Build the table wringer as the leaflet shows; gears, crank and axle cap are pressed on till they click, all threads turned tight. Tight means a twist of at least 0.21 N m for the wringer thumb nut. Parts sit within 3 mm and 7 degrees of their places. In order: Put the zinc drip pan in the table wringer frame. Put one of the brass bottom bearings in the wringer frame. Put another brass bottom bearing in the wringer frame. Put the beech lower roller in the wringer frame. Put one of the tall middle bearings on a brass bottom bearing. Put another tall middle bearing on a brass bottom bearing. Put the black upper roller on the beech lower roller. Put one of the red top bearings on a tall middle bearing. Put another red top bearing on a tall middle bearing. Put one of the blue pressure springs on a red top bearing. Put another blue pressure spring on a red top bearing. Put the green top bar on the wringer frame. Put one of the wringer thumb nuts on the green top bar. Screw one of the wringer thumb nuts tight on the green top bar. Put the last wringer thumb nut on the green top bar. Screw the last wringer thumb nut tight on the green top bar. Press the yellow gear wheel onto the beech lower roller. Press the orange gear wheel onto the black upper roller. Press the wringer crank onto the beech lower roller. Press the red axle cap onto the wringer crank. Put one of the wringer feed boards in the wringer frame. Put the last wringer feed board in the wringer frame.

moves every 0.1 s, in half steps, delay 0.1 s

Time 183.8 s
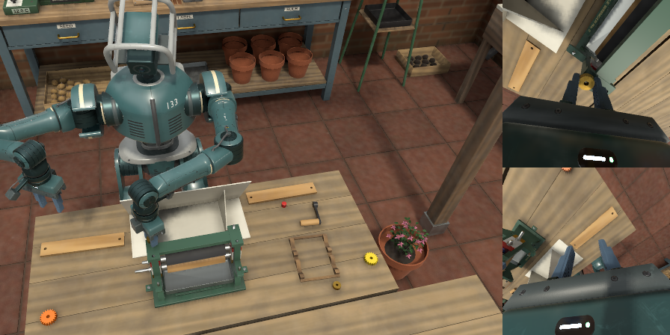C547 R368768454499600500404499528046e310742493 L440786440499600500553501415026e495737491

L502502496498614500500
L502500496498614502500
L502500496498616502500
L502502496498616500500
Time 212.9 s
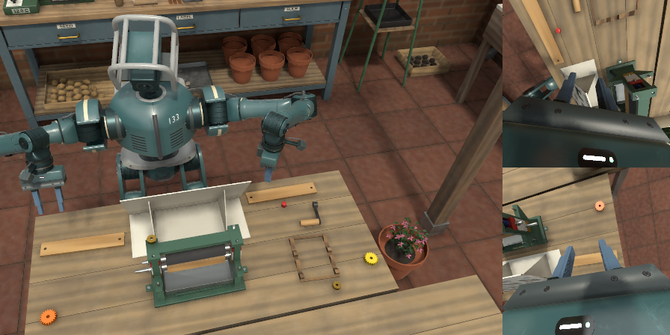C547 R369768450509591459403499476046e305757501 L528769494500600500473500404038e558746555

hold
hold
B500502500
B500507500
B501512500
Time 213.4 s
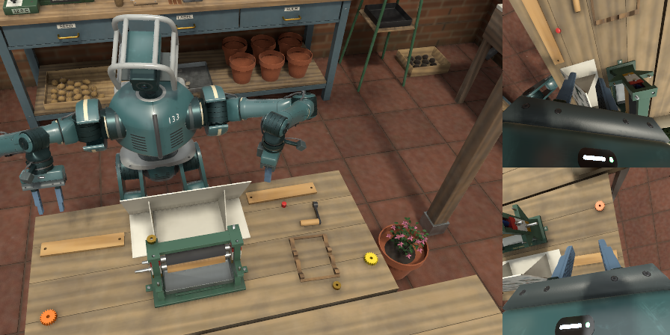C547 R369768450509591459403499476046e305757501 L528769494500600500473500404038e558746555

B501518500
B502522500
B502526500
B502529500
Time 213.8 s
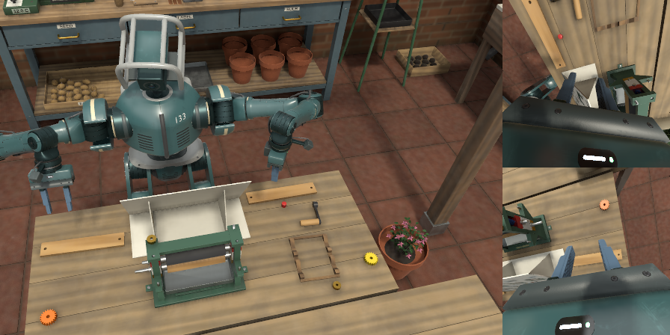C547 R375768451510591459403499476046e312757502 L534769495500600500473500404038e565746556

B501533500
B502535500
B502537500
R500500500 B502538500
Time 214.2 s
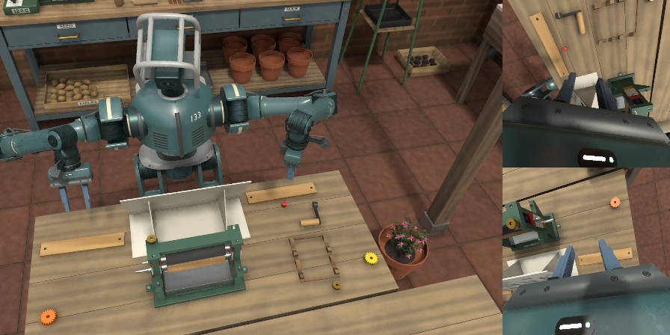C547 R389768454509591459403499476046e325757505 L548769498500600500473500404038e578746559

B502538500
B502538501
B502537501
B502535500
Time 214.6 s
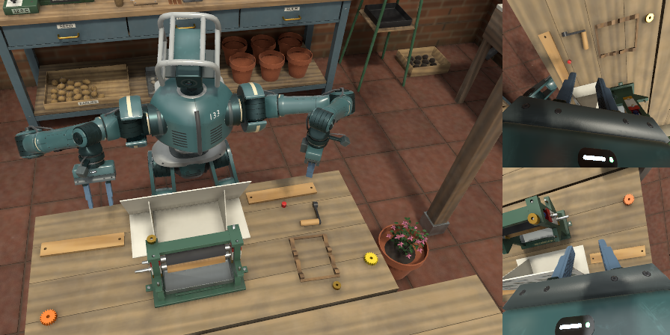C547 R405768457509591459403499476046e341757508 L564769501500600500473500404038e594746562

B502533500
B502530500
B502527500
B502522500
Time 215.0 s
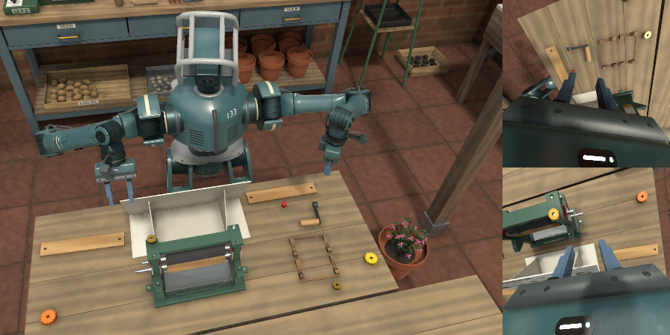C547 R419768459509591459403499476046e355757510 L578769503500600500473500404038e608746565

B501518500
B501513500
B500509500
hold
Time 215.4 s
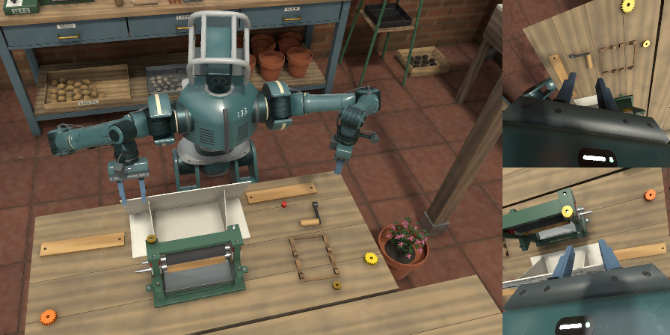C547 R427768461509591459403499476046e363757512 L586769505500600500473500404038e615746566

hold
hold
hold
hold
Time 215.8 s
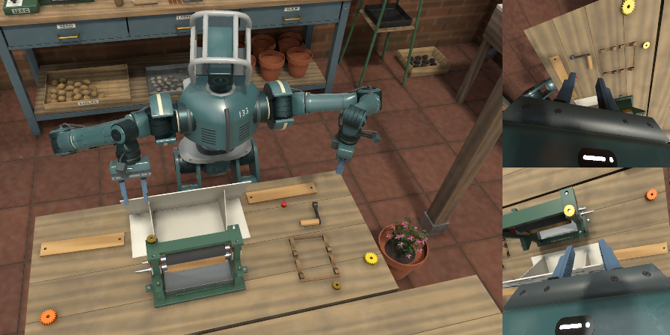C547 R427768461509591459403499476046e363757512 L586769505500600500473500404038e616746566

L501514486500488500514
L501530466500472500500
L501552444500456500500
L503564430500444500500
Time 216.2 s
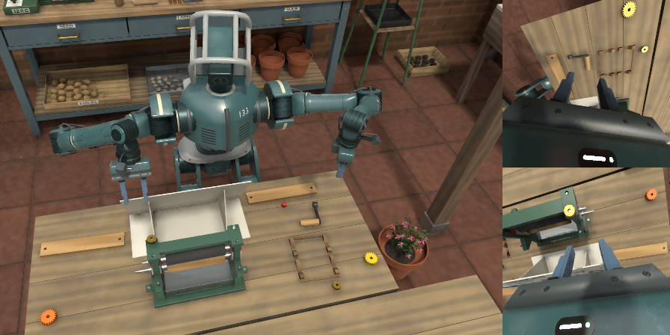C547 R427768461509591459403499476046e363757512 L587772502500600500482500402049e616746565

L503574422500436500500
L502576418498432500500
L502578416498430500500
L504578414498430500500e478508438
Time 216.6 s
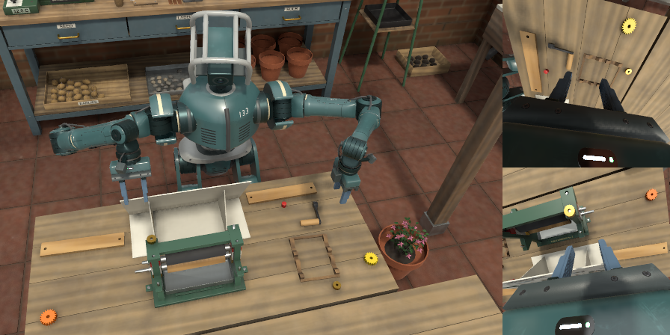C547 R427768461509591459403499476046e363757512 L587787486499600500526500403052e614748554

L504580414500430498500
L502580414500430498500
L502580414498430500500
L502578414498430500500
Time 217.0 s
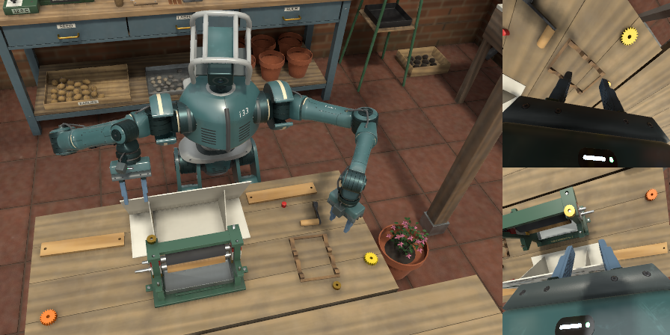C547 R427768461509591459403499476046e363756512 L588803468500600500570500428052e608751540

L502578416498432500500
L502578416498432498500
L504574418498434498500
L501566426498440500500
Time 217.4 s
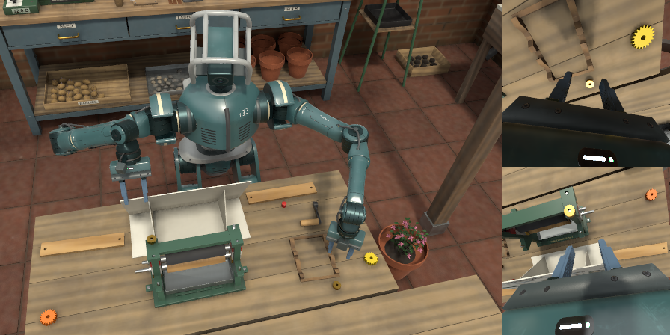C547 R427768461509591459403499476046e363757512 L588820451500600500596500471052e598759525

L502550442498454500500
L502534460498468500500
L500516478498484500500
hold
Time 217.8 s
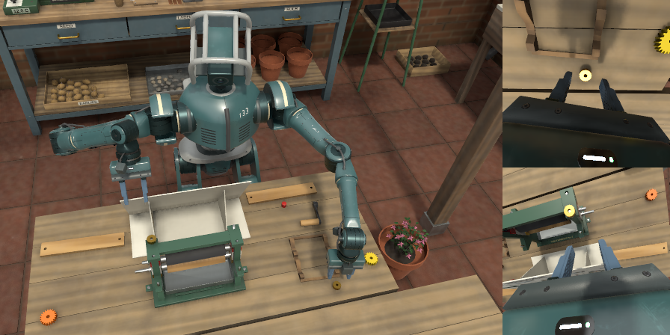C547 R427768461509591459403499476046e363757512 L589831438500600500600500505052e584767513

L500500498
hold
L500504500
L502518498
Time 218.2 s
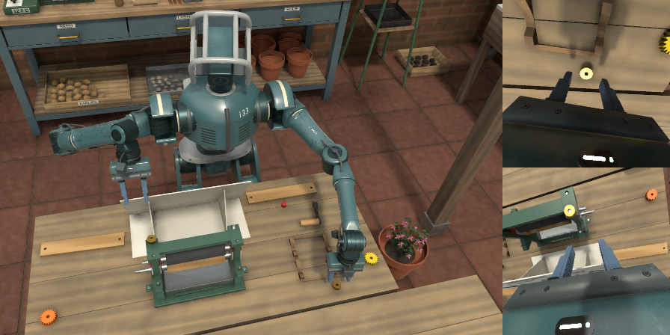C547 R427768461509591459403499476046e363757512 L589831437500600499600500507052e582767512

L502534498500498498500
L500540496
L500536498
L500530498498500500500
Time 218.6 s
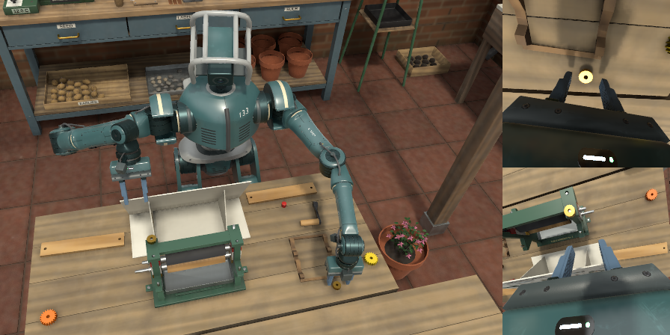C547 R427768461509591459403499476046e363757512 L589837437501600499600499508052e580771511

L500528500
L500518500
hold
hold
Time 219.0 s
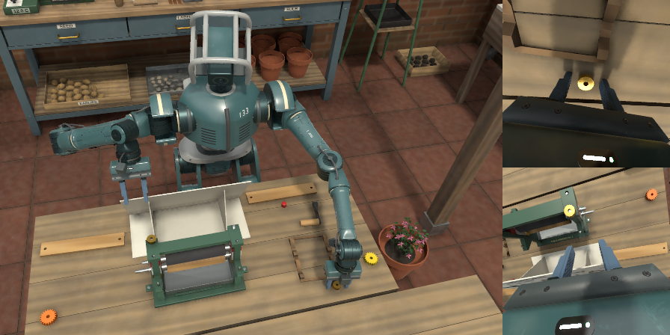C547 R427768461509591459403499476046e363757512 L589843437501600499600499508052e579774511

L500500500500500500460
L500500500500500500460
L500500500500500500460
L500500500500500500460
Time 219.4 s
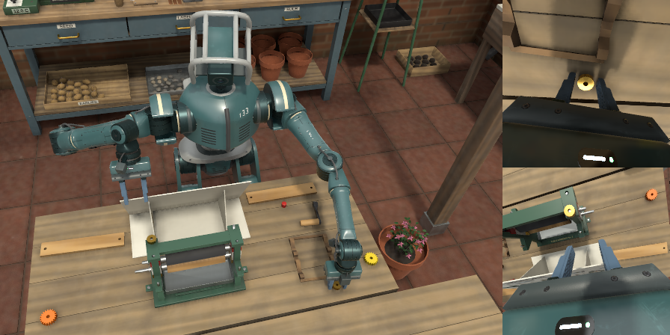C547 R427768461509591459403499476046e363757512 L589843437501600498600499508040e579774511

hold
hold
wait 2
L498476500
L496450500
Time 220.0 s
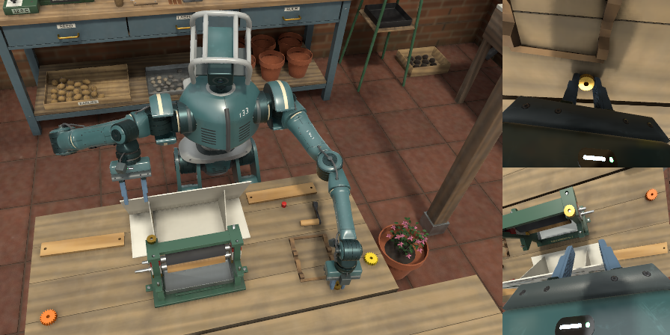C547 R427768461509591459403499476046e363757512 L589843437501600498600499508025e579774511

L484418502500496500500
L465402509500492500500
L441394512500488500500
L422398517502482500500
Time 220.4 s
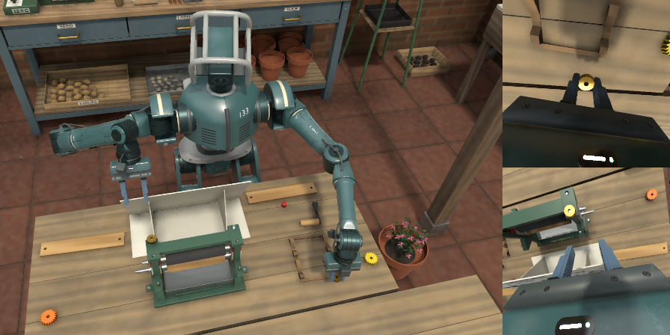C547 R427768461509591459403499476046e363757512 L585828437501600498599499511025e584765513

L412402518502480502500e499438506
L410402518500480502500
L412402520500480500500
L410404520502480500500
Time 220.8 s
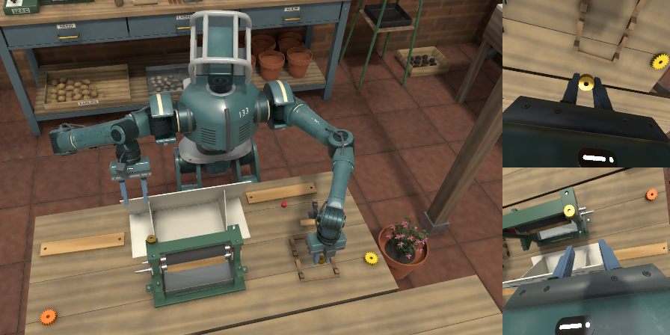C547 R427768461509591459403499476046e363756512 L568807441501600498597500524025e585752515

L406410519502478500500
L400416519500478500500
L394424520500476500500
L387434523500474502500
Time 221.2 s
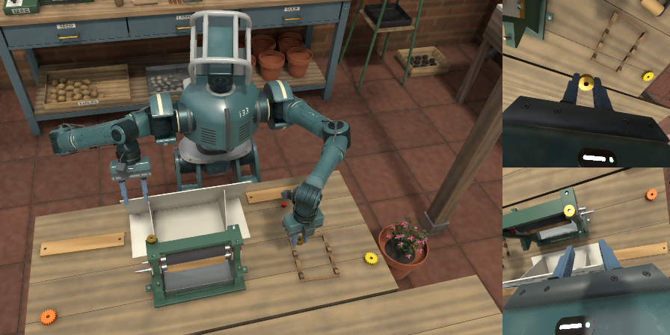C547 R427768461509591459403499476046e363756512 L548788445501600498592499539025e579741514

L383446523500474502500
L379454525500472500500
L377462524502472500500
L379470525500472500500
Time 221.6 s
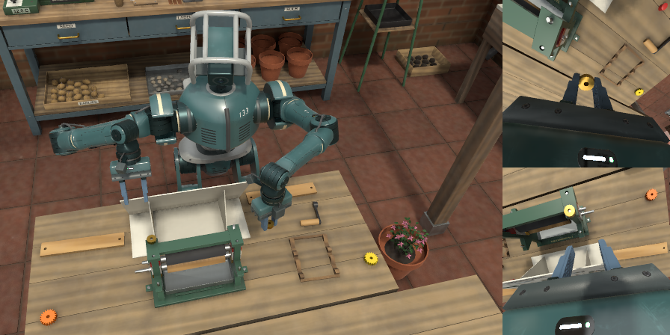C547 R428768461509591459403499476046e363756512 L523775450501600498583500556025e566734511

L400500521500476500500
L424528515500482500500
L459546508
L486544503500498502500e501512494
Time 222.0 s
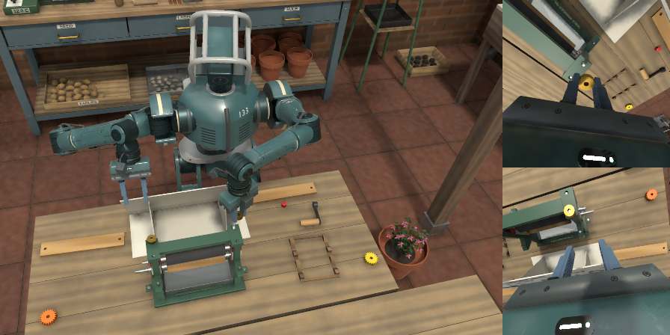C547 R427768461509591459403499476046e363756512 L502775455502600499572499569025e553732508

L500528500e506506499
hold
L500500500
hold
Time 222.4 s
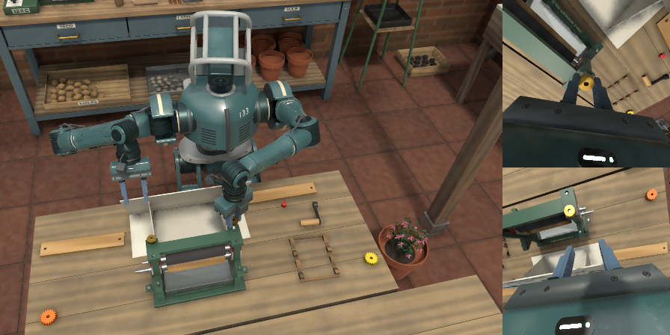C547 R427768461509591459403499476046e363757512 L500781455501600499572500570025e553734508

hold
L502504498
L502508496500498498500
L502512496
L500512498
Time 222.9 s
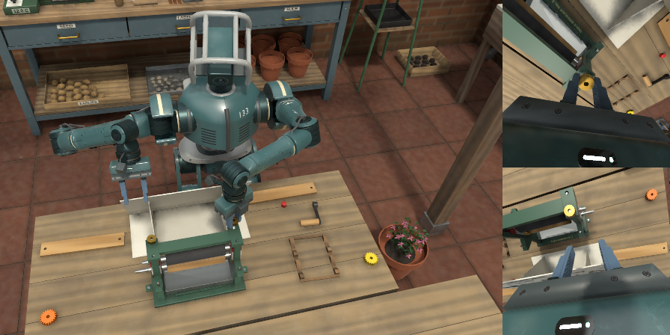C547 R427768461509591459403499476046e363757512 L500781455501600499572500570025e553734508

L500512500
L500510500
L500510500
L500500500
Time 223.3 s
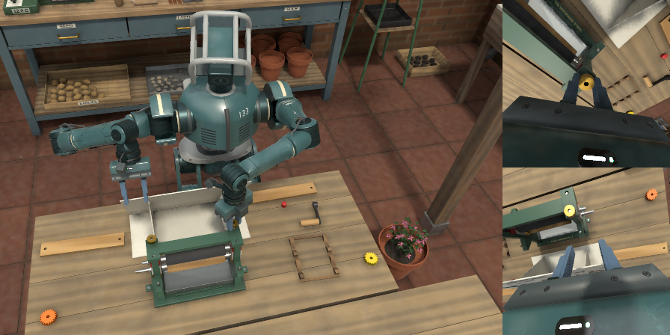C547 R427768461509591459403499476046e363757512 L500784454502600499571500570025e553735507

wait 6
L500502500
L500504500
L500506500
hold
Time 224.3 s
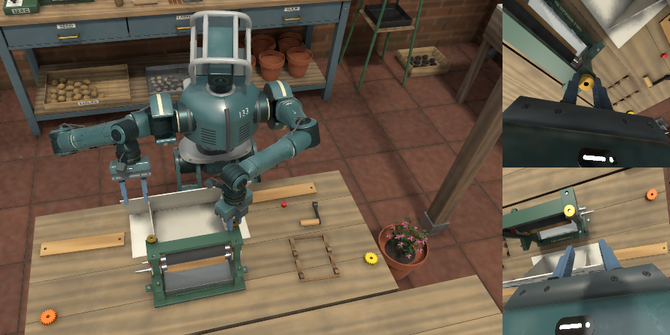C547 R427768461509591459403499476046e363757512 L500784454502600499571500570025e553735507

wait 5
L498506498
L498506500
hold
L498504502
L498506504
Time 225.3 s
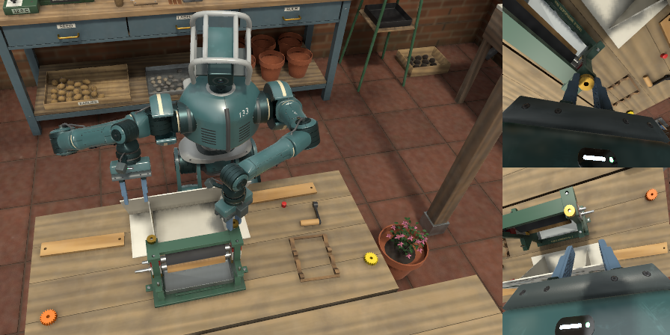C547 R427768461509591459403499476046e363757512 L500784454502600499571499570025e553735507

L500506504
L502506502
hold
L500500500
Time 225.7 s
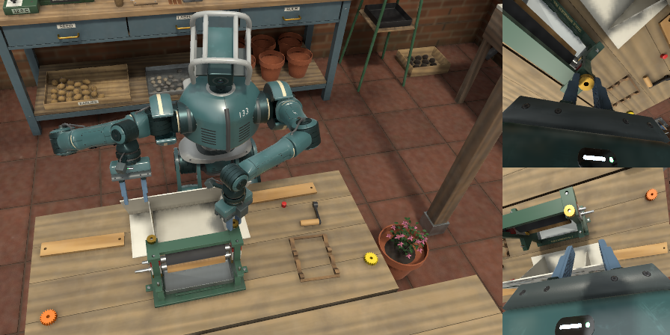C547 R427768461509591459403499476046e363757512 L500785455502600499571499570025e553735507

L498500500
L498504500
L500506500
L500506500
L500506500
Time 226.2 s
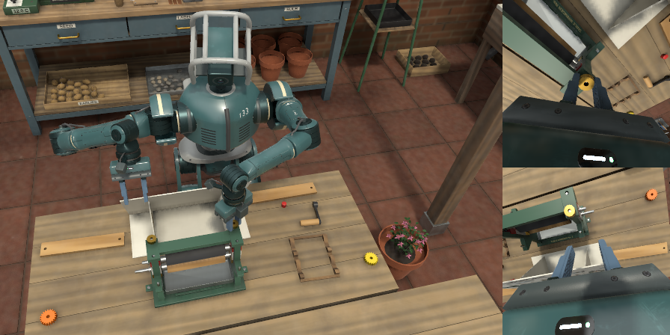C547 R427768461509591459403499476046e363757512 L500785455502600499571499570025e554736507

L498506500
L500508500
hold
hold
hold
hold
L500506500
hold
L500500500
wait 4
L500500500500546500508
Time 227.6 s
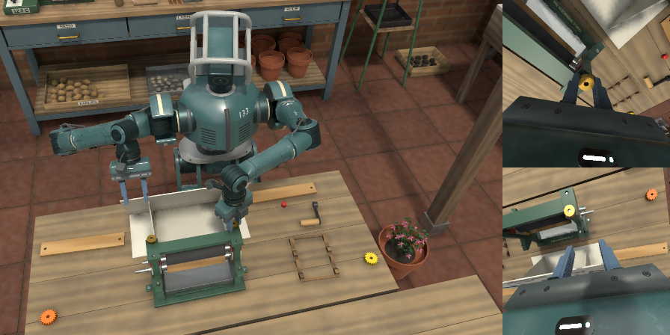C547 R427768461509591459403499476046e363757512 L500785455502600499571499570025e554736507

L500500500502592500500
L500500500502612500500
L500500500502614500500
L500500500502614500500
